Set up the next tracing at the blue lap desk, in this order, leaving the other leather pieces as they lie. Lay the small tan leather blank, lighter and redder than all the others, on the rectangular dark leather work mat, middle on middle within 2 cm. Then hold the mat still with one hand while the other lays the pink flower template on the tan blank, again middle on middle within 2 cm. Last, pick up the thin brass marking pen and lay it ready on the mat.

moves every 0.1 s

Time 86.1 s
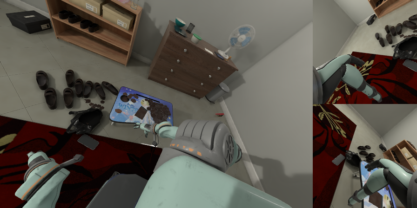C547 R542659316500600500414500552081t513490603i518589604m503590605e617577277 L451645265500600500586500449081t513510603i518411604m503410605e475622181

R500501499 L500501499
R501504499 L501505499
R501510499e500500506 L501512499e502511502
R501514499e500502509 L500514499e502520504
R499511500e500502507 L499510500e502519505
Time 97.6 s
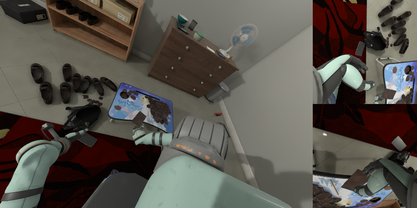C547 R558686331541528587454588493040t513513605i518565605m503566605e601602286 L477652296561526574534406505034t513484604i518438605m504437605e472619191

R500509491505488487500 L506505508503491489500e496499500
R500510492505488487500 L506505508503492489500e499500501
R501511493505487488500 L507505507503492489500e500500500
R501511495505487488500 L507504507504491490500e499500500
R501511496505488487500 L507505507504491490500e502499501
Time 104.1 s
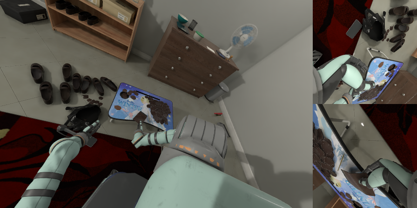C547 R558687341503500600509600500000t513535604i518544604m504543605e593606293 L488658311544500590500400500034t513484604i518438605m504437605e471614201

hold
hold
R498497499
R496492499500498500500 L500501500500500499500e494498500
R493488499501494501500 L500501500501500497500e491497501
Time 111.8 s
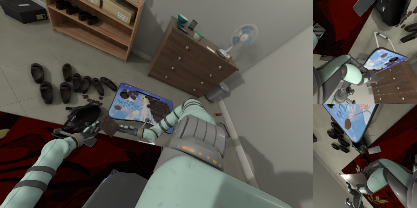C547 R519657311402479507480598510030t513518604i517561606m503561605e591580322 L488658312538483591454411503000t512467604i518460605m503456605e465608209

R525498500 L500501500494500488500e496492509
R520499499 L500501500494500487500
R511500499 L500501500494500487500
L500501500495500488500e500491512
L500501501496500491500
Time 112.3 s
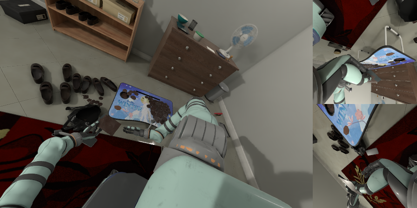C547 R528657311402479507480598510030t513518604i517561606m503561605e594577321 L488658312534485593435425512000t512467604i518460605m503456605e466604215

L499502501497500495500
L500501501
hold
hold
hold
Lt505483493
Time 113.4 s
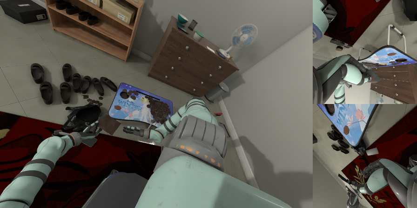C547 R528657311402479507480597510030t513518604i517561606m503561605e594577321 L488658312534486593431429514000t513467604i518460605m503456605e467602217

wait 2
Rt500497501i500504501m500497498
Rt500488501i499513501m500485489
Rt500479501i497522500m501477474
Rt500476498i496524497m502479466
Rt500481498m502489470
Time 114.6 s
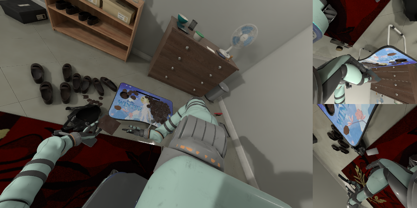C547 R528657311402479507480597510060t513490603i513589604m505536563e594577321 L488658312534486593432428514000t513467604i518460605m503456605e467602217

R504501507497502502500t500510499i499487496
R508502513494503505500t500514494i499483489 L499502500
R509502514490505507500t500514488i500488488 L498502499500500501500
R507502512487506509500t500509496i500499501m500500499 L498501498500500502500
R505502509486507510500t500499498i500501499m500499500 L497501496500500503500
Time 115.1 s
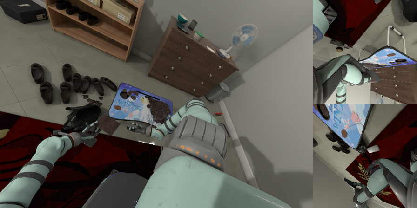C547 R531657317406471517470595497034t513507596i513571595m505537562e594578320 L488658311534487593433427514000t513467604i518460605m503456605e465603215

R504502508485507510500t500501496i500499497m500499500e499505498 L497501495499500504500
R504501508485507510500t500501499i501496498 L497501496499500503500
R504501509486508510500t500499499i500501499m500501500 L497501495500501503500
R504502509486508509500t500501498i500500499m500501500 L498501495500501503500
R504502508485508509500t500503500i500496498m500500499 L498501496500500502500
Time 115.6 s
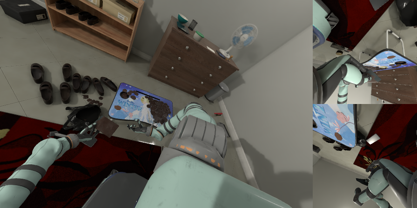C547 R533657323416462539452585477035t513507595i513571595m505537562e595583317 L486659308535490593438423515000t513467604i518460605m503456605e459605209

R503501508485508509500t500500498i500500498m499500500 L498501498500500502500
R503501509485508508500t500500499i500500499m500499500 L498500499
R503501508485509508500t500503500i500497500m500500499
R503501508486509508500t500500498i500500499m501500500 L500501500
R502501509486509508500
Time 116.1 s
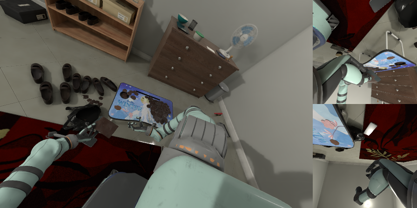C547 R536657329430464562434567465030t513510593i513568593m505536562e596586314 L485658308535491593439422516000t513467604i518460605m503456605e458605208

R501501509485509508500m500500501
R502501509485509508500
R502501509486509507500
R501501509486509507500
R501501509485510507500
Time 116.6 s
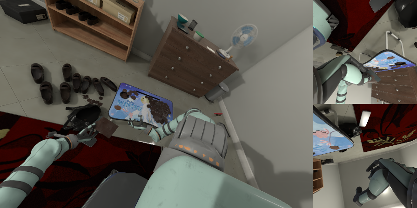C547 R537658335447475581420545461032t513508592i513570592m505536562e597587312 L485658308535491593439422516000t513467604i518460605m503456605e458605208

R501501509485510507500
R500501509485510506500
R500501510486510506500 Lt506483493i498512494m501505497
R500501510486510506500
R500501510486510506500
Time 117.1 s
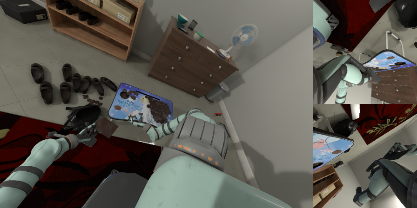C547 R537659341466495594408524468032t513508592i513570592m505536563e599586311 L485658308535491593439422516000t513467604i517459605m504457604e458605208

R500501510485511506500e501491506 Lt505483493i499511495m500504498
R499500510485511506500
R498501510486511505500
R498501510486511505500 Li497514493
R498501510486511505500
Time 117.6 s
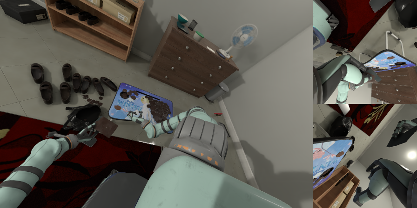C547 R537660347486520597402507484032t513508592i513570592m505536563e599583313 L486658308535491593439422516000t514467604i520459605m503456604e458605208

R498502511486511505500
R498502511486512504500 Li499512494
R497502510487512504500
R496502510487512504500
R496502511487513504500 Li501511495
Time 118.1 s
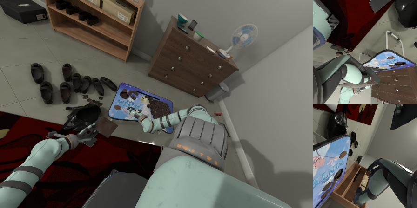C547 R536661353505545589400497506032t513508592i513570592m505536563e599581315 L486658308535491593439422516000t513467604i515458605m503457604e458605208

R496503510487513504500
R495503510487513504500e495495508
R495503510487514504500e493496509
R495504510488514504500
R494504510488514504500 Lt503484494i502512495m501502499
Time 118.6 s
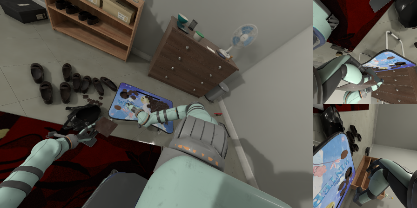C547 R535664358521566572406495533032t513508592i513570592m505536563e596581317 L486658308535491593439422516000t514467604i514458605m503458604e458605208

R493504509488514503500
R493505509489515503500
R493505508490515504500
R493505507490515504500
R493506507491516504500 Li502513494
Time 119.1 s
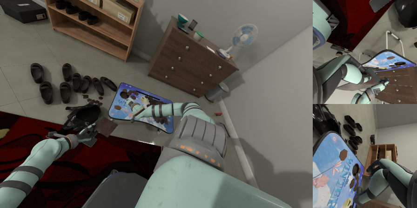C547 R531667362533581548419498559032t513508592i513570592m505536563e591584319 L486658308535491593439422516000t513466604i514458605m504457604e458605208

R492506507492516504500e488506504
R492506506492516505500e487506504
R492506505492517505500
R492506504493517506500
R492507503495517506500
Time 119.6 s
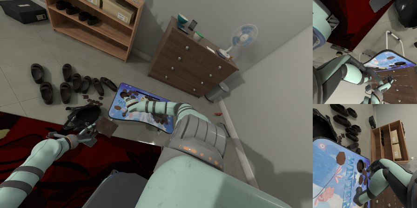C547 R526671365537590524442502581032t513508592i513570592m505536563e584591319 L485659308535491593439422516000t514467604i519459605m504456605e458605208

R492506503496517506500
R492506503496517507500
R492506502497516508500
R492506501498516509500
R493507500498516509500
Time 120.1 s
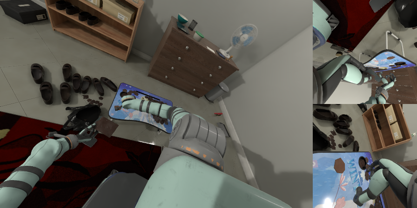C547 R522674366528596506470502595032t513508592i513570592m505536563e579599315 L485659308535491593439422516000t514467604i519459605m504456605e458605208

R492507500499516510500e492510495
R492507500500515511500
R493507499500515511500
R491508497500514512500
R489509496501512512500
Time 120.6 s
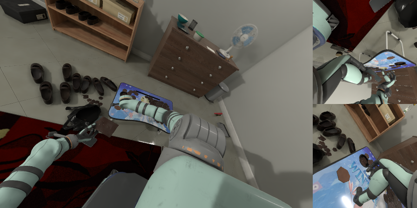C547 R517678365508600499499501600032t513508592i513570592m505536563e575605311 L486658308535491593439422516000t514467604i519459605m504456605e458605208

R489509497501508508500
R490508497501504504500
R494505497
hold
hold
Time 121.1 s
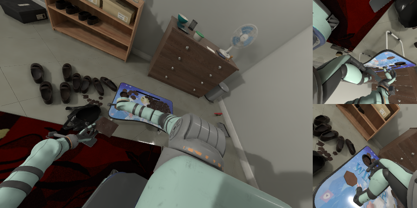C547 R512681364500600500507500600032t513508592i513570592m505536563e572608308 L486658308535491593439422516000t514467604i519459605m504456605e458605208

hold
hold
L500501499
L500500499
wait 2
R498509504
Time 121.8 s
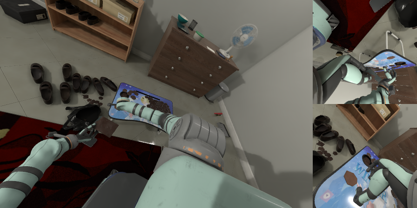C547 R512682364500600500507500600032t513508592i513570592m505536563e572608308 L486658308535491593439422516000t514467604i519459605m504456605e457605208

R496517507
R495520507
R496520506
R497518504
R498516502
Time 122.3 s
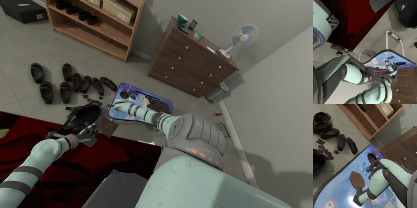C547 R510692367500600500507500600032t513508592i513570592m505536563e563610309 L486658307535491593439422516000t514467604i519459605m504456605e457605208

R499514501
R500512500
R500509500
R500506500
R500504500
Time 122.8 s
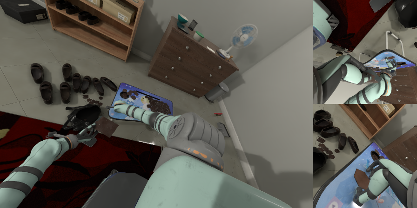C547 R510697367500600500507500600032t513508592i513570592m505536563e558611308 L486658307535491593439422516000t514467604i519459605m504456605e457605208

hold
hold
R501502500
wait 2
R500503500t500505499i500495500
hold
R500502499
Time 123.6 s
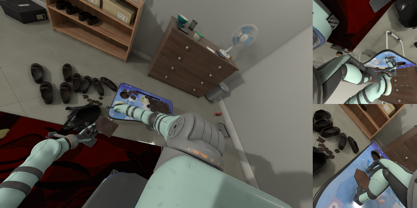C547 R510698368500600500507500600028t513511591i513567591m505536563e557611308 L486658308535491593439422516000t514467604i519459605m504456605e457605208

R500502499t500504500i500498500
Rt500503500i500498500m500500499 L500501500
Rt500504499i500496499m500500497
R500502499
Rm500500497
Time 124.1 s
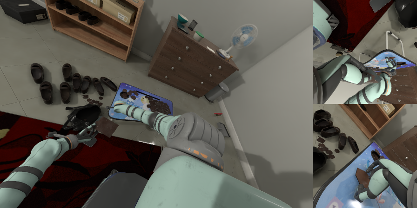C547 R510698368500600500507500600023t513515590i513565591m505536560e557611308 L486658308535491593439422516000t514467604i519459605m504456605e457605208

R500503499i500497500m500500497
Rt500502500i500496500
Rm500500497
hold
Rm500500498
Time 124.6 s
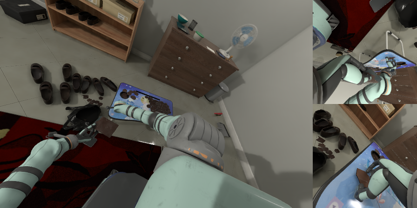C547 R510698368500600500507500600022t513516590i513564591m505536556e557611308 L486658308535491593439422516000t514467604i519459605m504456605e457605208

R500503499m500501498
hold
Ri500497500
hold
Lt504485493i498513494
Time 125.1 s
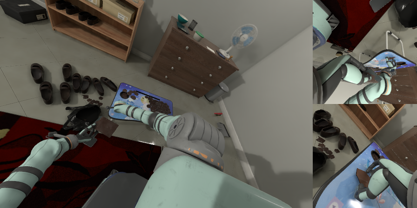C547 R510698368500600500507500600022t513516590i513564590m505537554e557611308 L486658308535491593439422516000t514467604i519459605m504456605e457605208

hold
R500499500500500500500i500498500
R500495499t500501500m500500501
R500489499t501499500i500501500m500499502
R500482500m500499503
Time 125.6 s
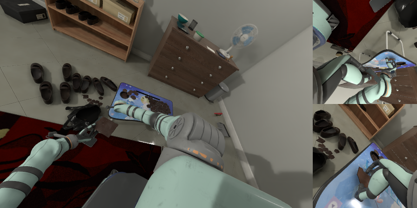C547 R510695367500600500507500600022t513516590i514563591m505537555e560611308 L486658307535491593439422516000t514467604i515458605m504457604e457605208

R499479500t501501500i500499501m500499503
R500479499t500502500m500500503
R500483500
R500492500
Rm500500501
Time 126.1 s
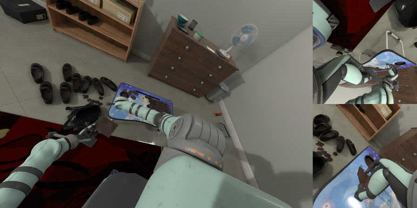C547 R510686367500600500507500600022t514516590i513563592m505537559e565610309 L486658308535491593439422516000t514467604i515458605m504457604e457605208

hold
hold
R500495500 L500501500500500501500t503485494i501514493m499502499
R500488499i500498499 L500501500500500503500
R500482498 L500501499501500505500
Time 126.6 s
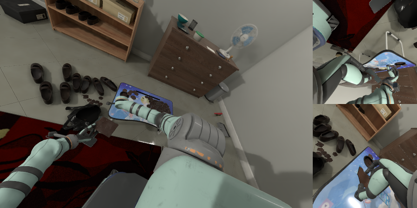C547 R510683367500600500507500600021t514516590i513563592m505536560e567609308 L486658308536492593441421516000t514467604i517459605m503457604e457605207

R499478498e511494504 L500500499501500506500
R499474495500501500500e512494503 L500500500501500507500
R499470492e512496500 L500501500501500508500
R498468489500501500500e511498498 L500501500501500508500
R497468486e509499496 L500500500501500507500
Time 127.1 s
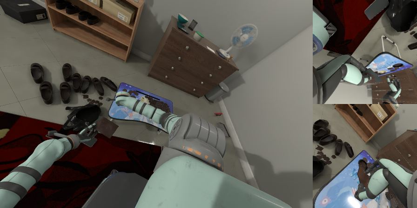C547 R509668364500600500508500600021t514516590i514563591m505536560e573607308 L486658307536495593452414514000t513467604i517459605m503456604e453604207

R497471482500501499500e506502493 L500500500501500505500
R496472478e503504491 L500501500500500503500
R495475475500501500500e501507489
R494477473e498509487
R494480471500501500500e495511485
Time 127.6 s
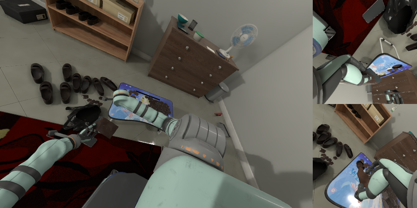C547 R507653352500600500509500600021t514516590i514563591m505536560e576610303 L486658307537497593456411514000t513467604i517459605m503456604e451603207

R494482470500502500500e492513482
R493485468e490514480
R493488466e488514478 Lt502485494i499513494
R493490466500501499500e486514476
R493492466e485514474
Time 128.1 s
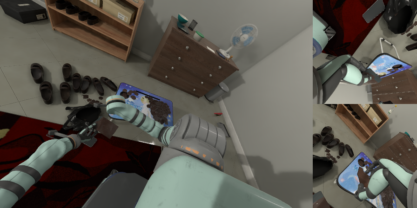C547 R503644334500600500512500599021t514516590i514563591m505536560e572617291 L486658308537497593456411514000t513467604i518459605m503456605e451602207

R492495465500501500500e486512473
R493498465e486511473
R494501467500501500500e488509475
R494503470e489507477
R494505475499501500500e492504482
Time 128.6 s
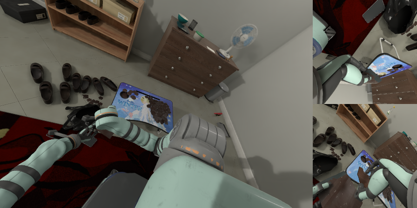C547 R496639318500600501514499599021t514516590i514563591m505536560e564618279 L483655309537497593456411514000t513467604i518459605m503456605e447599209

R496508479
R497510483
R498511488 L500501500
R499511493
R500509497
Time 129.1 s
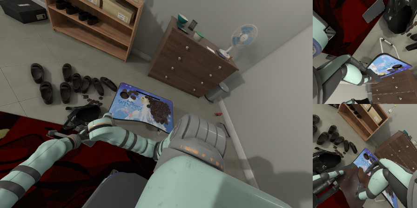C547 R498648308500600500514500599021t514516590i514563591m505536560e567622274 L486658308537497593456411514000t513467604i518459605m503456605e451603207

R500505499
R500502499
hold
hold
R500503499 L500501500500500498500
R500506499 L500501500500500495500
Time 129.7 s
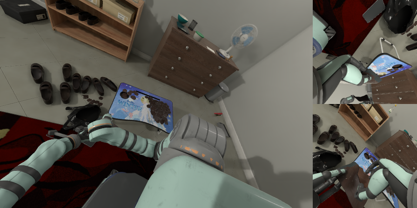C547 R497649308500600500514500599021t514516590i514563591m505536560e567622274 L486658308537496593455412514000t513467604i518459605m503456605e452603207

R501508499 L500501500499500493500
R501509499 L500501500499500491500
R501509499 L500501500499500491500
R501508499e500500504 L500501500499500494500
R501506499e500500504 L500501500500500497500
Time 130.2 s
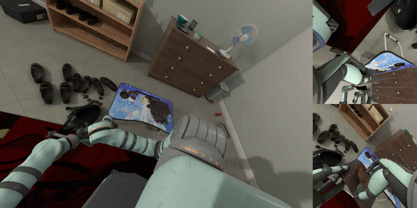C547 R498654307500600500514500599021t514516590i514563591m505536560e569621276 L486658308536493593443419516000t513467604i518459605m503456605e455605207

R500505499e499500501
hold
hold
hold
Ri500499500
Rt500501500i500499500
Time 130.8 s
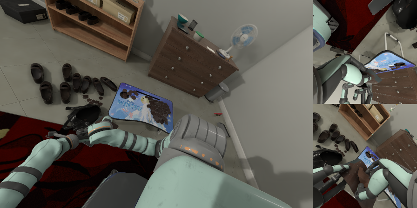C547 R498655307500600500514500599021t514516590i514563591m505536560e569621277 L486658307536492593443420516000t513467604i518459605m503456605e456605207

Rt500499500i500501500
Rt500498500i500502500
Rt499497500i500503500
Rt499497500i500503500
Rt499494501i499506501m500500501
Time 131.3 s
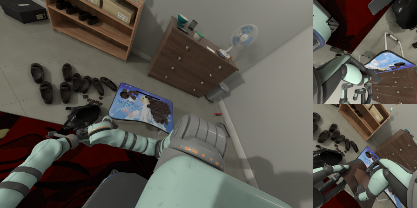C547 R498655307500600500514500599025t513514591i513566591m505536560e569621277 L486658307536492593443420516000t513467604i518459605m503456605e456605207

Rm500500502
Ri499503500
Rm500500502
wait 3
R501500499
R501499499
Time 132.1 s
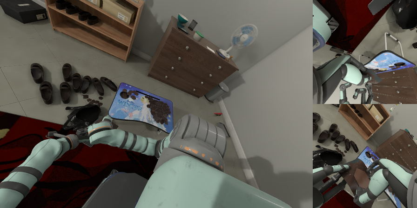C547 R498655307500600500514500599032t513509592i513570592m505536562e569621277 L486658307536492593443420516000t513467604i518459605m503456605e456605207

R500497500
R500497500
hold
hold
hold
R502493502t500501500i500499500
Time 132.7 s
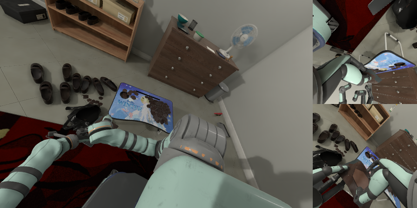C547 R498653307500600500514500599032t513509592i513570592m505536562e569621276 L486658307536492593443420516000t513467604i518459605m503456605e456605207

R505486505m500500499
R513484513m500501500
R520486522i500499500m500500499e514495510
R527491529501500500500m500500499e522490518
R531497533e529485522
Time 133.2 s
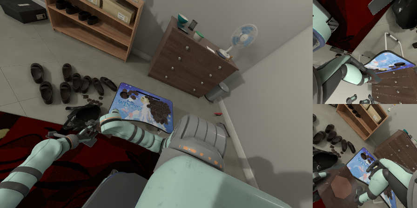C547 R506646317500600500514500599031t513510591i513569592m505537561e576619280 L486658307536492593443420516000t513467604i518459605m503456605e456605207

R532503535m500500499e532480524
R532508535t500501499m500500501e532477524
R532513534e530475523
R531518534e527474521
R529522532m500500501e522475518
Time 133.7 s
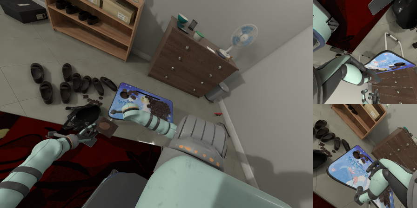C547 R524651336500600500514500599030t513510591i513569592m505537562e593605293 L486658307536492593443420516000t513467604i518459605m503456605e456605207

R528525530501499500500e517478515
R525530527e511484512
R522535523e504490510
R517536518e499496508
R512535513e494502505
